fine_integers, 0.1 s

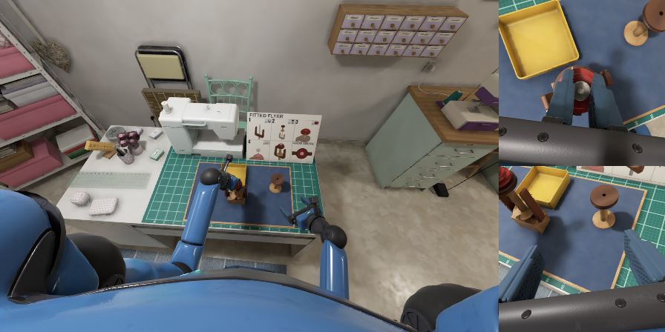R 424 -134 240, 67 44 -60, 55 -83 1, 94. L 522 130 222, 49 -24 -84, -44 -90 0, 21. Base. Camera 101 9 977, 56 7 -83, 13 -99 0
42355,-13357,24020,-24883,-7576,-12575,9400,52244,12999,22221,28253,-6459,8272,2103,0,0,0

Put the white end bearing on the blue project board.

42999,-11649,23986,-25260,-7959,-11836,8000,52247,13000,23128,28252,-6459,8271,17,-5,-1,1
